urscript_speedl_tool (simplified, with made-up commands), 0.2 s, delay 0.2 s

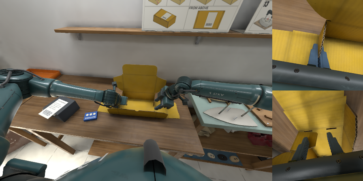R 125 429 354, -36 90 24, -16 20 -97, 47. L -96 459 403, 10 79 60, 99 0 -17, 2. Base. Head 8 42. Camera 477, 0 67 74, 100 0 0

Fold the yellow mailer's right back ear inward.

right: speedl(in_tool([-0.071, -0.046, 0.051, 0.12, 0.06, -0.02]), a=5)
right: rq_move(115)
left: speedl(in_tool([0.000, 0.000, 0.000, 0.00, 0.00, 0.00]), a=5)
left: rq_move(255)
set_base([0.000, 0.000, 0.00])
set_head([0.00, 0.00])
